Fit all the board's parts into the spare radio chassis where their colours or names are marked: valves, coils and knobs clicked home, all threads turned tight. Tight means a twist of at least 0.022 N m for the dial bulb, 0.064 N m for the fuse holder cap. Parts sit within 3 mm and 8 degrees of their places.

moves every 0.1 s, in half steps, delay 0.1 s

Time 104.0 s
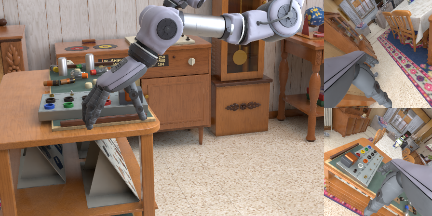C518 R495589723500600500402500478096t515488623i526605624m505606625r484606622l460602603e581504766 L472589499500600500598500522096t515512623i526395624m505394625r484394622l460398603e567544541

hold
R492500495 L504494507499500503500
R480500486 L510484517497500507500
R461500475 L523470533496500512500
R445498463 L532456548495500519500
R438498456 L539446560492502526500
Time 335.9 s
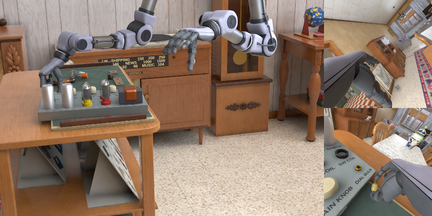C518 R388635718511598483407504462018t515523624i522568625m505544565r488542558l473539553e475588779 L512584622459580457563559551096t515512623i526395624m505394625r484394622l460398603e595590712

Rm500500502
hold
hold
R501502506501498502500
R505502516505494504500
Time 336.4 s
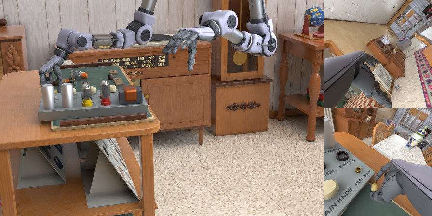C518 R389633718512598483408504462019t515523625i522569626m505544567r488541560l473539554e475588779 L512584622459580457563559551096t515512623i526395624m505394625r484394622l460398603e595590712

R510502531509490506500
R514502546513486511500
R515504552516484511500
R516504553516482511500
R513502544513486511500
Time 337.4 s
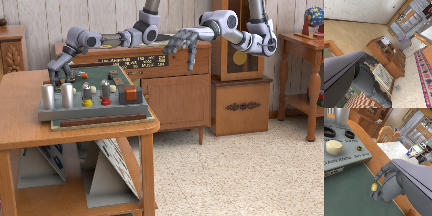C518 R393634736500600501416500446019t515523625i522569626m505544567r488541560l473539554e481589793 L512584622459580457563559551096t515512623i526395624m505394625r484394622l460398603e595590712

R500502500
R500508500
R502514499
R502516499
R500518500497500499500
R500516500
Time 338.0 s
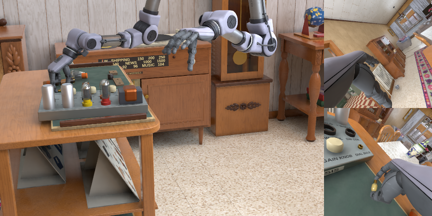C518 R393637735500600501416501446019t515523625i522569626m505544567r488541560l473539554e481589793 L512584622459580457563559551096t515512623i526395624m505394625r484394622l460398603e595590712

R501514502
hold
R500504500
hold
hold
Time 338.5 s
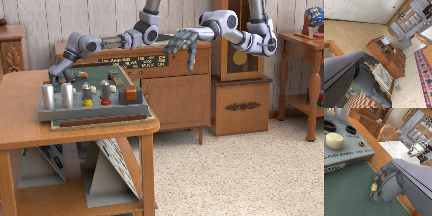C518 R393640735500600500416500446019t515522625i522568626m505544567r488541560l473539554e481589793 L512584622459580457563559551096t515512623i526395624m505394625r484394622l460398603e595590712

Rt500503499i500496499
R500498500t500501500i500499500
Rt500499500i500501500
hold
Rt500499500i500501500
Ri500501500
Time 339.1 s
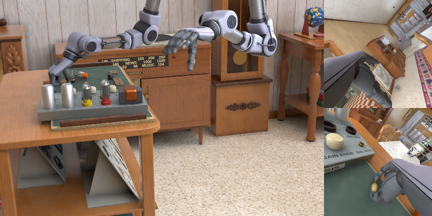C518 R393640735500600500416500446021t515521625i522570626m505544567r488541560l473539554e481589793 L512584622459580457563559551096t515512623i526395624m505394625r484394622l460398603e595590712

Rt500497500i500503500
R500496500t500494500i500507500m500500502r500500502l500500502
R500482500t500495500m500499504r500499504l500499503
R500464500500502500500t500504500i500495500m500499507r500499506l500499505
R500456500498512497500t500507500i499493500
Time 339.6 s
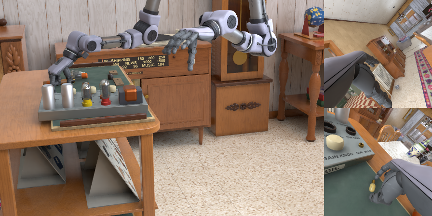C518 R393639735500600500416500446027t515517625i523574626m505544568r489541561l473539555e481589793 L512584622459580457563559551096t515512623i526395624m505394625r484394622l460398603e595590712

R501460502494524494500m500500503
R503476501489540490500i500496499
R504492500483556487500t500506499i499493498m500500498r500500499l500500499
R504500500481564488500t500501500i500499500m500501500r500500501l500500501
R505502501480562491500t500502500i500499500m500501500r500500501l500500501
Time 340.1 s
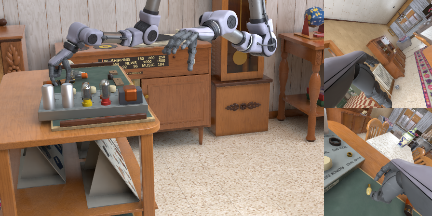C518 R394630736505600492405502468017t515523625i522567626m505543574r489540566l473538559e482590792 L512584622459580457563559551096t515512623i526395624m505394625r484394622l460398603e595590712

R507500500477562493500i500503501m500500501r500500501l500500501
R507500500476564496500
R509502499478564499500
R509502499478562502500
R509502499477564505500
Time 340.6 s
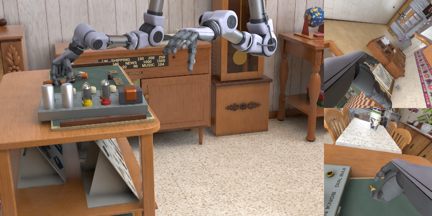C518 R395630735498595467405509531015t515526625i522567626m505544574r489540567l473538560e489591787 L512584622459580457563559551096t515512623i526395624m505394625r484394622l460398603e595590712

R509502499479564508500
R511502495478564511500
R511502495481560511500
R510500497486548511500
R505500497492532510500
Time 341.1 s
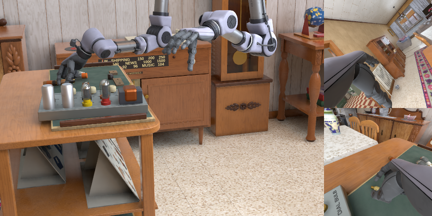C518 R397630734468585458438514577015t515526625i522567626m505544574r489540567l473538560e497592778 L512584622459580457563559551096t515512623i526395624m505394625r484394622l460398603e595590712

R502500499496518505500
R500500500
hold
hold
hold
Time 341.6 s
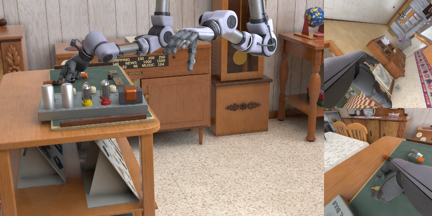C518 R397630734458582461450515585015t515526625i522567626m505544574r489540567l473538560e499592775 L512584622459580457563559551096t515512623i526395624m505394625r484394622l460398603e595590712

hold
R505500497501498502500
R511500495501496502500
hold
R503500498
hold
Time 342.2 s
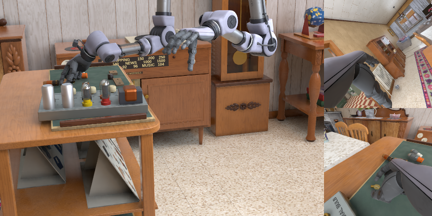C518 R399630733458582461448514584015t515526625i522567626m505544574r489540567l473538560e500592775 L512584622459580457563559551096t515512623i526395624m505394625r484394622l460398603e595590712

hold
R494514509
R489528516
R491538515500498500500
R496542509t500503500i500497500
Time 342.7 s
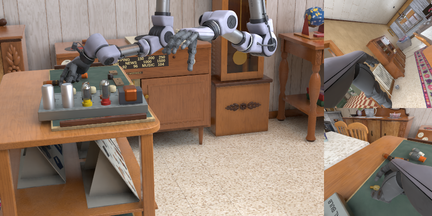C518 R397634735458582460448514584015t515526625i522567626m505544574r489540567l473538560e499592777 L512584622459580457563559551096t515512623i526395624m505394625r484394622l460398603e595590712

R499536503t500506500i499494500
R500526500t500506500
R500514500t500505500i499494500
Rt500505500i499494500
Rt500501500i499494500
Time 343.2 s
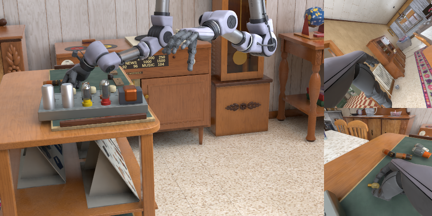C518 R397640736458582460448514584006t515531625i522561626m505544574r489540567l473538560e498592778 L512584622459580457563559551096t515512623i526395624m505394625r484394622l460398603e595590712

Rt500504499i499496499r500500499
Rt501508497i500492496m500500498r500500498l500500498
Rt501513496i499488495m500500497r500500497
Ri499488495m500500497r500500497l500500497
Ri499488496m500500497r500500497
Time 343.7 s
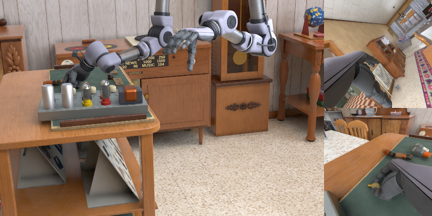C518 R397640736458582460448514584003t515533624i522559626m505544572r489540564l473538558e498592778 L512584622459580457563559551096t515512623i526395624m505394625r484394622l460398603e595590712

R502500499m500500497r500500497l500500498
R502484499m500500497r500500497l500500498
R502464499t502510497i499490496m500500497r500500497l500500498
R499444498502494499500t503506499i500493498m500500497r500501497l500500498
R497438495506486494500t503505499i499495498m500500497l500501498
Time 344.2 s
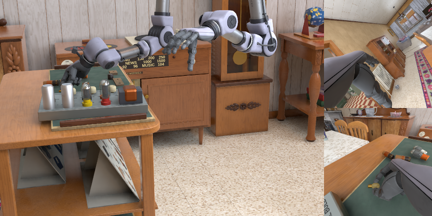C518 R397635735459582460447514584003t513533624i521559626m505544568r489540560l473538555e499592778 L512584622459580457563559551096t515512623i526395624m505394625r484394622l460398603e595590712

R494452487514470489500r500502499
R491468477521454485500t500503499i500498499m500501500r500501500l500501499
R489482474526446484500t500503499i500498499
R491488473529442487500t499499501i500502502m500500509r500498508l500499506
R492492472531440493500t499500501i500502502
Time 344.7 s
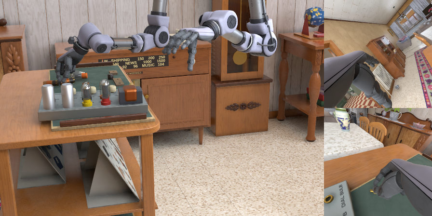C518 R396626731483592465421509561000t516539623i521552623m505544566r488542558l473539553e493592777 L512584622459580457563559551096t515512623i526395624m505394625r484394622l460398603e595590712

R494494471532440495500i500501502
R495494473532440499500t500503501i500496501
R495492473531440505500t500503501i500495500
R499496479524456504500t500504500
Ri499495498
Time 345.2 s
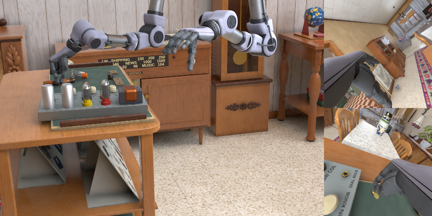C518 R395624724498599489401499511000t515540625i521552626m505544574r489540566l473538559e488590772 L512584622459580457563559551096t515512623i526395624m505394625r484394622l460398603e595590712

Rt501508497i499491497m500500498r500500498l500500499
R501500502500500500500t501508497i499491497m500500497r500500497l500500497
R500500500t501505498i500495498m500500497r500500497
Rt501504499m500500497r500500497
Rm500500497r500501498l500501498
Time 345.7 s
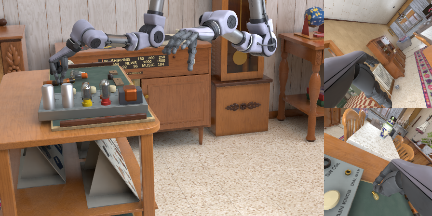C518 R395624724498600491400499508000t514541624i521550625m505544571r489540563l473538557e488590771 L512584622459580457563559551096t515512623i526395624m505394625r484394622l460398603e595590712

R501500502
R503502505495508499500t501499499i500501500m500499500r500500501l500501500
R503506510486520497500t501490500i501510501m500500503r500500503l500499503
R505508516476530496500t501485500i502516500m500500505r500499504l500499504
R507512519467540496500
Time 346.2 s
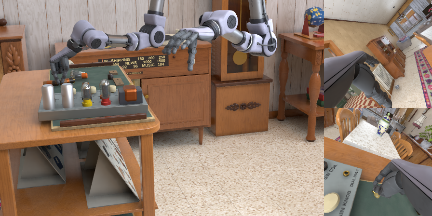C518 R396625725498599484402501518000t515537624i521555626m505543571r489540563l473538557e489590772 L512584622459580457563559551096t515512623i526395624m505394625r484394622l460398603e595590712

R511514522464544499500t500492500r500500502l500500502
R512514523464544503500m500500501
R514514522466544506500
R512514520467542508500
R511512514474532507500
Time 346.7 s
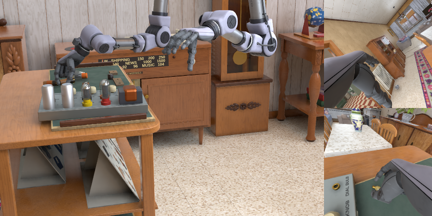C518 R398628730484588456416511554014t515526624i522567626m505544574r489540566l473538560e495592781 L512584622459580457563559551096t515512623i526395624m505394625r484394622l460398603e595590712

R506510510481522507500
R503504505
hold
R500500500500500500500
hold
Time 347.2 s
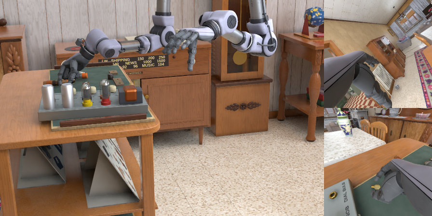C518 R399629731474582449424515563014t515526624i522567626m505544574r489540566l473538560e500592784 L512584622459580457563559551096t515512623i526395624m505394625r484394622l460398603e595590712

R498504501
R493514507500502500500
R486526511
R487536510
R494542506500502500500t500502500i500499500
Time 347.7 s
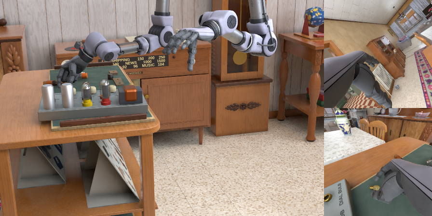C518 R398633733474582449424515564014t515526624i522567626m505544574r489540566l473538560e499592785 L512584622459580457563559551096t515512623i526395624m505394625r484394622l460398603e595590712

R499538503t500505500i500495500
R500528500t500505500
R500512500t500505500i500495500
R500504500t500504500i500495500
Rt500504500i500495500
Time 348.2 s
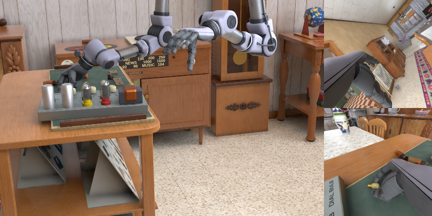C518 R397640734473582450425514564006t515531624i522562626m505544574r489540566l473538560e498592785 L512584622459580457563559551096t515512623i526395624m505394625r484394622l460398603e595590712

Rt500502500i500495500
Rt500502499i500497499
Rt501507498i500493497m500500498r500500498l500500498
Rt501511496i499489495m500500497r500500497
Rt501511497m500500497l500500497
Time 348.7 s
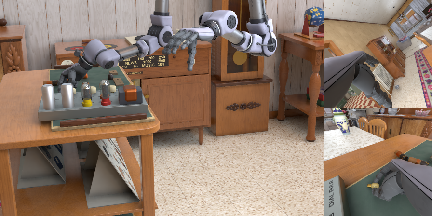C518 R397640733473582450425514564004t515533624i522560626m505544573r489540565l473538559e498592785 L512584622459580457563559551096t515512623i526395624m505394625r484394622l460398603e595590712

Ri499489496m500500497r500500497
Rm500500497r500500497l500500498
Rm500500497l500500498
R502494499m500500497r500500497l500500498
R502478499
R500468500t502509497i499491497m500500497r500501497l500501498
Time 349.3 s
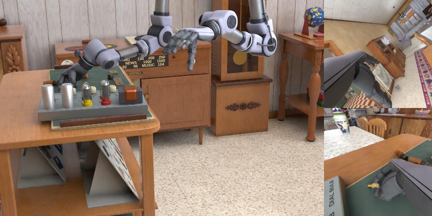C518 R397640733473582450425515564003t514533624i522559625m505544568r489540560l473538555e498592785 L512584622459580457563559551096t515512623i526395624m505394625r484394622l460398603e595590712

R498466501t502505499i499495499m500500497l500501498
R500476500t502504499i499496499m500501498r500501499
R500490500m500501500
Rm500500501r500501501
Rm500500502l500500501
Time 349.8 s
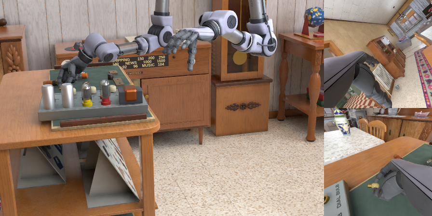C518 R397633733473582450425515564004t515533624i522560626m505544565r488541558l473539553e498592785 L512584622459580457563559551096t515512623i526395624m505394625r484394622l460398603e595590712

hold
R499494498503492498500
R498486492507482496500
R494474487511468495500
R493466481516454495500
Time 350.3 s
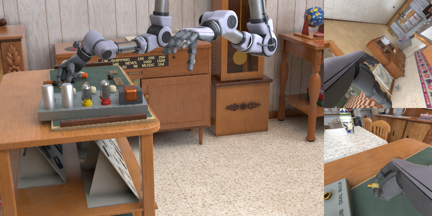C518 R397632732479584450419514558004t515533624i522560626m505544567r488542558l473539554e497592786 L512584622459580457563559551096t515512623i526395624m505394625r484394622l460398603e595590712

R491464477520444495500t501505499i499494498r500499501
R491466477518442496500i499495498
R494470475518440499500t501506499i499494498
R494474475515440502500t501508498i499493498m500500499r500501499l500501499
R494478475515440505500t501506498i499494498
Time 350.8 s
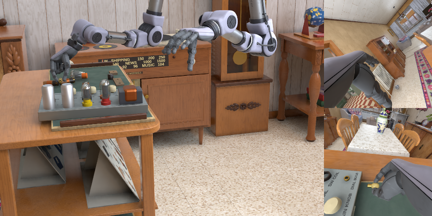C518 R396624727503592460402511516004t515533624i522559625m505544567r488541559l473539554e487591787 L512584622459580457563559551096t515512623i526395624m505394625r484394622l460398603e595590712

R495480477512440509500t502507498i500493498m500500498r500501498
R495482477510440513500t502508498i499492497m500500498l500500499
R497482476509438515500t502509498i499491497m500500498r500500498
R497482476509438518500t502511497i499490496l500501498
R499484475505440520500i499489496m500500499r500501499
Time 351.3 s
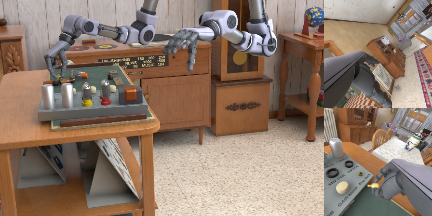C518 R395618721512597479410501456004t515533624i522559625m505544564r488542557l472540552e477589787 L512584622459580457563559551096t515512623i526395624m505394625r484394622l460398603e595590712

R499488475505440523500
R500490477502442527500
R500490477500442531500
R501494478498444532500
R501494478497446534500
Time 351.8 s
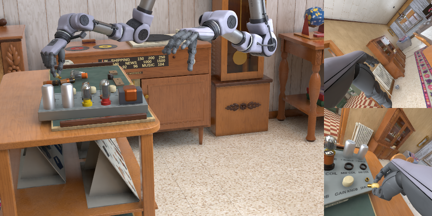C518 R394615715499599485444487418003t515533624i521559625m505544563r488543556l472541551e472587787 L512584622459580457563559551096t515512623i526395624m505394625r484394622l460398603e595590712

R501496478497448537500
R502500480493452539500
R501502483492456540500
R501504483491456543500
R501506483492458545500
